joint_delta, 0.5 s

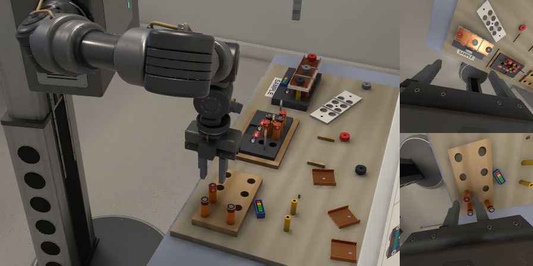R joints 111 38 -126 133 -62 -2 -78, 396 -265 112, 0 0 -100, 98 -22 0, 32. L joints 125 30 -121 96 -75 28 152, 547 271 276, 0 0 -100, 0 -100 0, 110. Torso joints 745. Base. Camera 526 -1225 949, -13 79 -60, 99 16 -1

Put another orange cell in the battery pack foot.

R464501505484497475487500 L500499500499500500500500 B500500500
